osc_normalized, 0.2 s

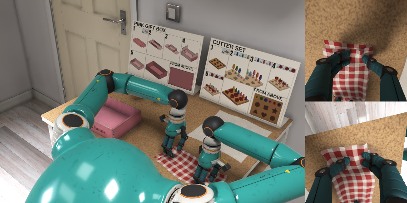R 397 -99 17, -1 0 -100, -99 16 1, 27, tips 0 -23 146, 12 22 146, -12 21 146. L 459 89 17, -1 0 -100, 99 -15 -1, 28, tips 0 23 145, 12 -22 147, -12 -22 147. Base. Camera -402 -522 897, 65 55 -53, 65 -76 0

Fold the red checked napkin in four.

[-0.004, 0.016, 0.007, -0.001, -0.005, -0.024, 0.52, 0.000, 0.000, 0.000, 0.000, 0.000, 0.000, 0.000, 0.000, 0.000, 0.010, 0.012, 0.008, -0.001, -0.004, -0.022, 0.54, 0.000, 0.000, 0.000, 0.000, 0.000, 0.000, 0.000, 0.000, 0.000, 0.000, 0.000, 0.000]
